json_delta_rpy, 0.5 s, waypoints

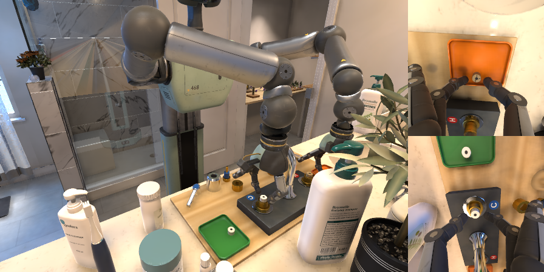R 558 -89 85, -3 0 -100, -100 2 3, 29, tips 0 -24 145, 23 97 134, 0 22 147, -23 99 133. L 564 219 38, -4 1 -100, 100 -2 -4, 27, tips 0 23 145, 23 -98 134, 0 -22 147, -23 -97 134. Base. Camera 863 -468 467, -77 48 -41, 53 85 -1

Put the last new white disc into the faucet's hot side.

{"right": {"position": {"x": 1.5, "y": -34.6, "z": 28.5}, "thumb": {"thumb_x": 0.0, "thumb_y": 0.3, "thumb_z": 0.0}, "index": {"index_x": 0.0, "index_y": 6.0, "index_z": -5.5}, "middle": {"middle_x": 0.0, "middle_y": -0.5, "middle_z": -0.1}, "ring": {"ring_x": 0.0, "ring_y": 3.8, "ring_z": -2.9}}, "left": {"position": {"x": -0.2, "y": -6.3, "z": 56.3}, "thumb": {"thumb_x": 0.0, "thumb_y": 0.3, "thumb_z": -0.1}, "index": {"index_x": 0.0, "index_y": -4.3, "index_z": -3.4}, "middle": {"middle_x": 0.0, "middle_y": 0.4, "middle_z": -0.1}, "ring": {"ring_x": 0.0, "ring_y": -5.0, "ring_z": -4.1}}, "base": {"forward": 0.0, "left": 0.1, "turn_left": 0.0}}
